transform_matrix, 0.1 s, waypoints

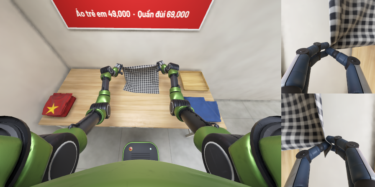R 870 -180 1078, 91 37 -21, 19 8 98, 0, tips 0 -3 141, 12 4 144, -12 4 143. L 855 201 1057, 91 -36 -22, -20 7 -98, 0, tips 0 3 141, 12 -6 144, -12 -5 144. Base. Head 0 57. Camera 106 0 1719, 54 0 -84, 0 -100 0
right matrix: -0.378 0.194 0.905 0.870 0.926 0.080 0.370 -0.180 -0.001 0.978 -0.210 1.078; gripper: 0.000; thumb: 0.000 -0.003 0.141; index: 0.012 0.004 0.144; middle: -0.012 0.004 0.143
left matrix: -0.364 -0.202 0.909 0.855 -0.932 0.075 -0.356 0.201 0.004 -0.977 -0.215 1.057; gripper: 0.000; thumb: 0.000 0.003 0.141; index: 0.012 -0.006 0.144; middle: -0.012 -0.005 0.144
base: 0.000 0.000 0.000
head: 0.000 1.001

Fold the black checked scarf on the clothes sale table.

right matrix: -0.354 0.239 0.904 0.900 0.935 0.092 0.342 -0.177 -0.001 0.967 -0.256 1.062; thumb: 0.000 0.016 0.128; index: 0.012 -0.013 0.134; middle: -0.012 -0.011 0.135
left matrix: -0.347 -0.247 0.905 0.881 -0.938 0.088 -0.336 0.205 0.003 -0.965 -0.262 1.037; thumb: 0.000 -0.017 0.128; index: 0.012 0.012 0.135; middle: -0.012 0.011 0.135
head: -0.003 1.001
